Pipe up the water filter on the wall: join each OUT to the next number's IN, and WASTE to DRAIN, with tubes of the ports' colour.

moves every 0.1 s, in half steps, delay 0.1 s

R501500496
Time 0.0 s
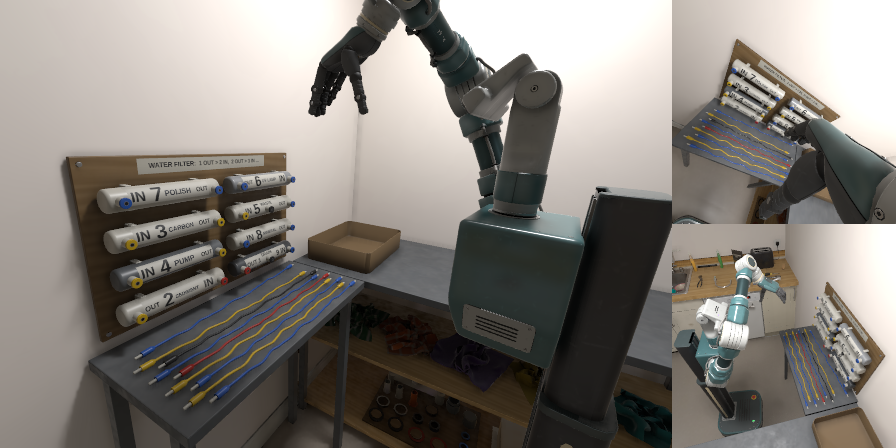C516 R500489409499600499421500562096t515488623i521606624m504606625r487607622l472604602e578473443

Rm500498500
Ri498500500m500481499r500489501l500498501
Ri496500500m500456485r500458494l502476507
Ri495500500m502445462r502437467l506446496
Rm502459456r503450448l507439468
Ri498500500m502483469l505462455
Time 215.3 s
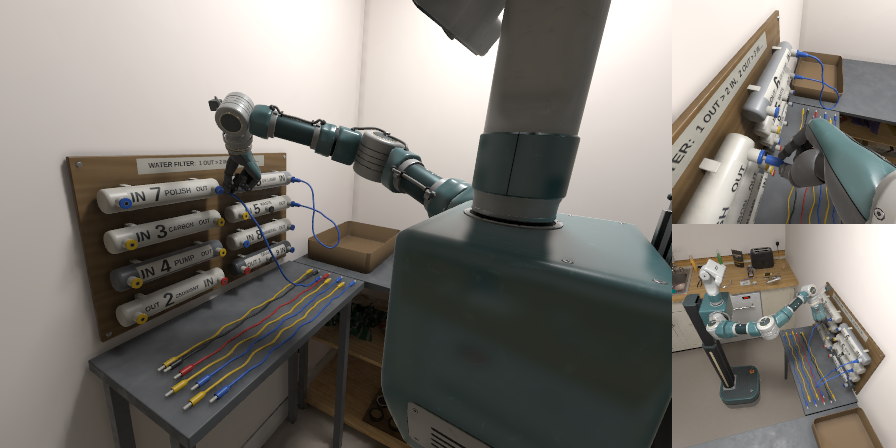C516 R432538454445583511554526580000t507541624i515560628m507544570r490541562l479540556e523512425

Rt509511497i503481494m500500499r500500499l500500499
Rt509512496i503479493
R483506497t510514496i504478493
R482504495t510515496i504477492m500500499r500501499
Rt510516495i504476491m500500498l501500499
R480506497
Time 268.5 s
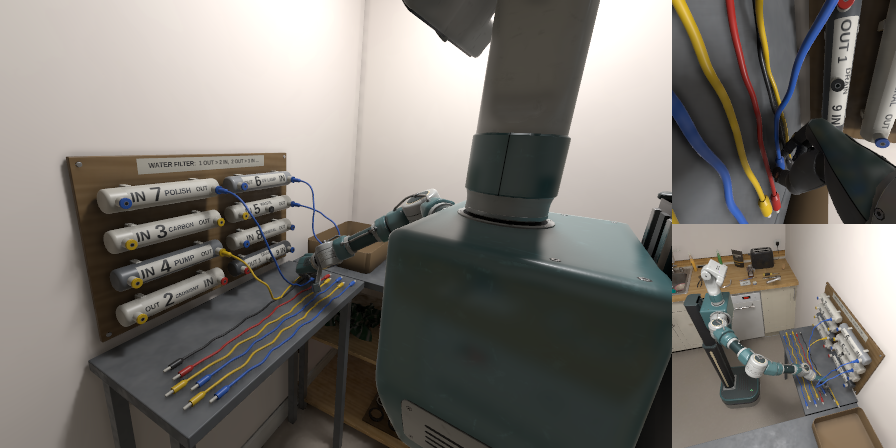C516 R486627509524572565405501533005t515533624i515562626m506544574r490540566l478539560e560545439

Rt500505500i501493500
Rt500503499i501494498l501500499
R503502497t501507497i502491496m500500498r500501498l501501498
Rt501511496i502487495m500500497r500500497l501500497
Rt502512496i502488496m500500497r500500497l501500497
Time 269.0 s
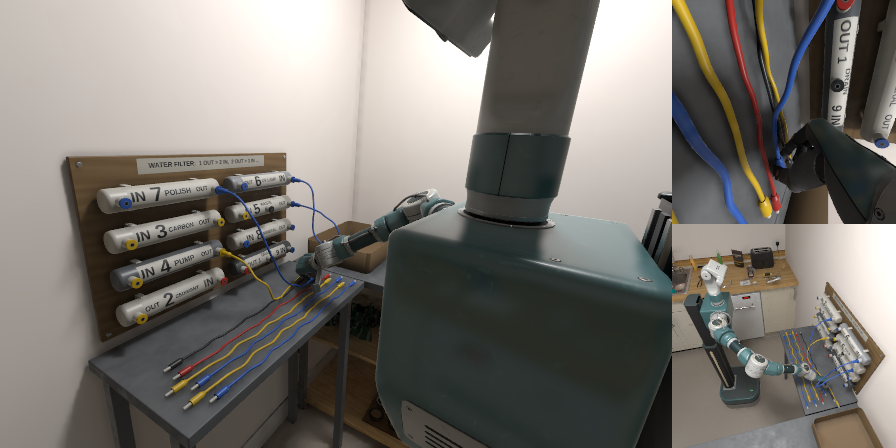C516 R486627509523572566405501533002t515535624i516560626m506544573r490541564l479539558e560545439

Rm500500497r500500497l501500497
Rm500500497r500500497
Rm500500497r500500497l500500498
hold
Rt501510497i502489496m500500497r500501497l500500498
R503500497m500500497l500501498
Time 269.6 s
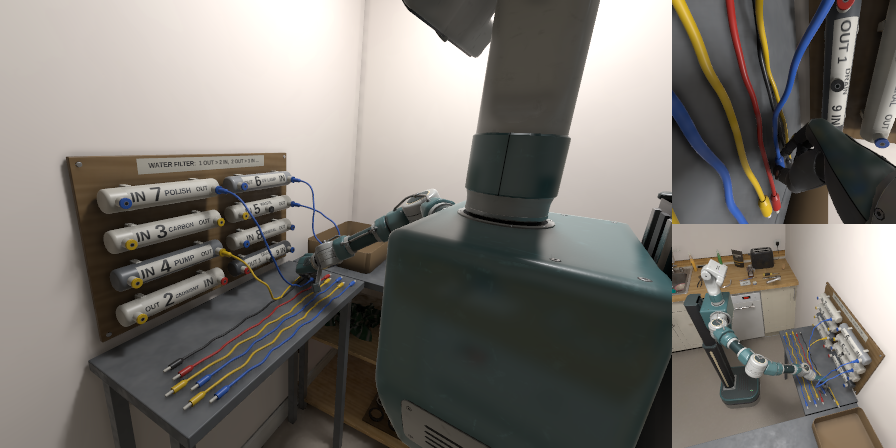C516 R486627509523572566405501533001t515536624i516560626m506544568r490540560l479539554e560545439

R503496497t501509497i502489497m500500497r500501498
R503494497m500500497r500501498l500501498
Rt501508498i501491498
Rt501505499i500495499r500501499l500501499
Ri500496499m500500501r500501501l500500501
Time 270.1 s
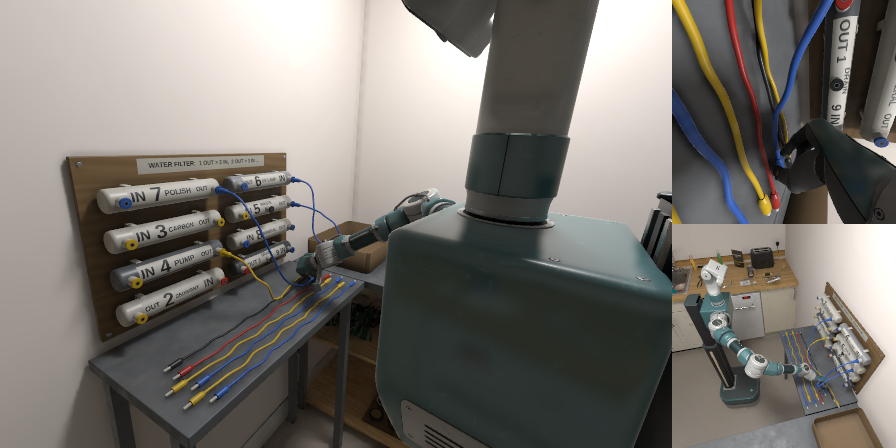C516 R487626509524572565405502533002t515535624i516559626m506544564r490541557l478541551e560545439

Rm500500503r500500502l501500502
Rr500500503l501499503
R500496497t501506498i501494498m500500503
R501488499t501510497i502489496m500500501l500500501
R501478499t501512496i502488496m500500498r499500498l500501499
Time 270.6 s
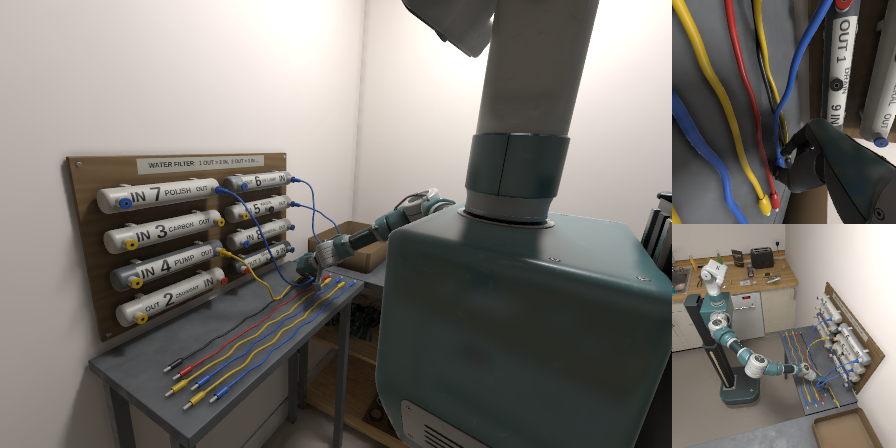C516 R487626509524572565405502533002t515535624i515560626m507544567r490542559l479540554e560545439

R500466497501496499500t501513496i502488496l500501498
R499458496500492497500m500500497r500501497
R495454489499488496500i502488496m500501498r500501498l500501498
R486452483499482493500
R479450476499478490500
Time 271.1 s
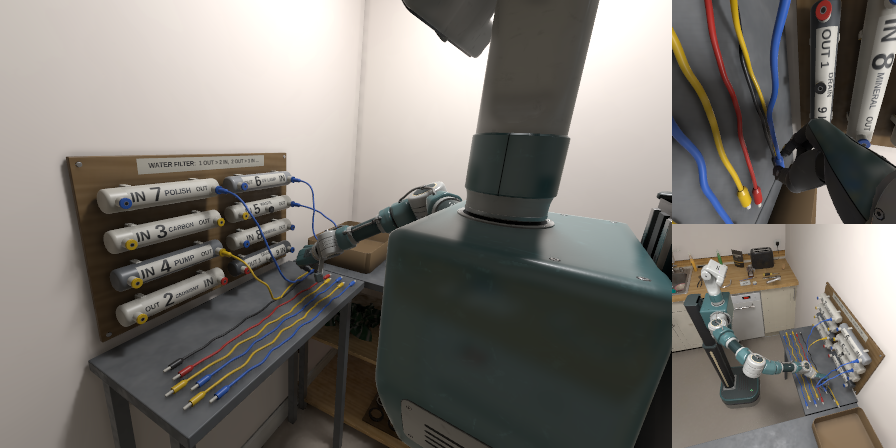C516 R486618508521572566404503527002t515535624i516559626m507545564r490543557l478541552e564540440

R472446468500476489500e500470500
R467444463500476489500e501474499
R465442461500474489500e501478499
R465442461502472487500e496474499
R467444463502472487500e490472498
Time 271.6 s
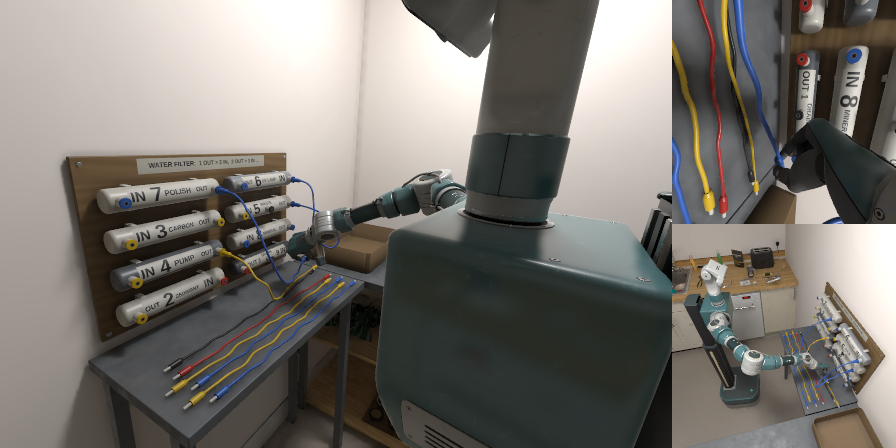C516 R477602500512570570401514503002t515535624i516559626m507545564r490543556l478542551e565530439

R467444463503472489500
R471446464504472490500
R474448467506472492500
R475452471506472492500
R478454474507472493500
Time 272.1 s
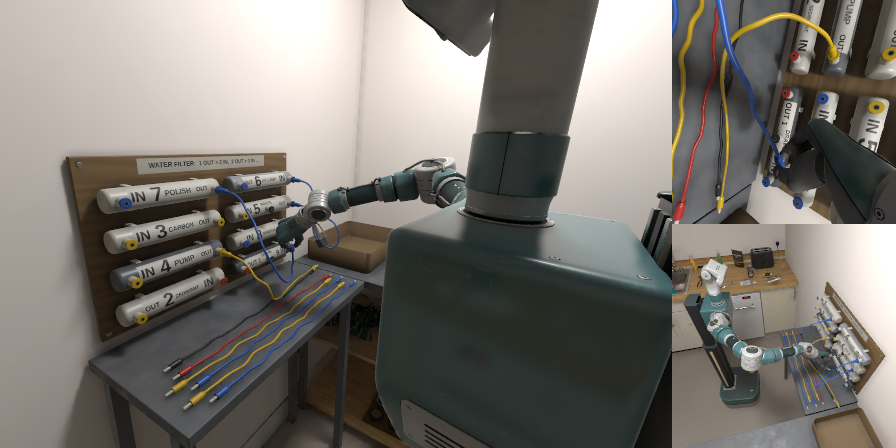C516 R468588492500567575405524478002t515535624i516559626m507545564r490543556l478542551e564523439

R482456476509472495500
R485460476507472496500
R485464478506472497500e503488497
R486470477506470497500
R485476476506470497500
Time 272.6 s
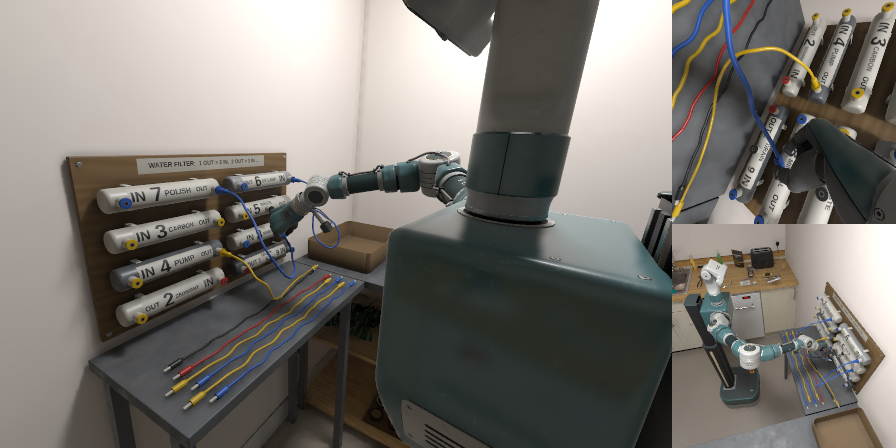C516 R463578487485563576414530458002t515535624i516559626m507545564r490543556l478542551e565520438

R485488473504470496500
R484496469501470496500
R482506464500470494500
R480514461500472492500
R477522459500472492500t503513496m500500499
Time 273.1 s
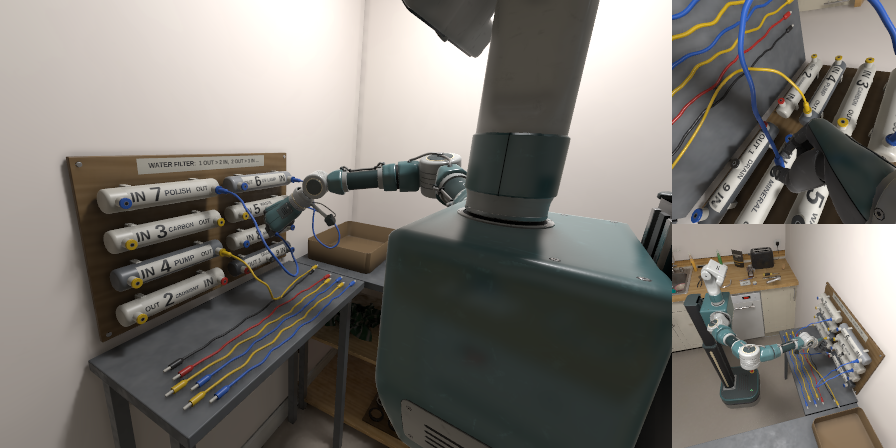C516 R457576480466562571430534437002t515535624i516559626m507545564r490543556l478542551e565522438

R475524460500474492500e473510501
R478522468500476492500
R478520477500478494500
R478514488501482496500
R479508498501486496500
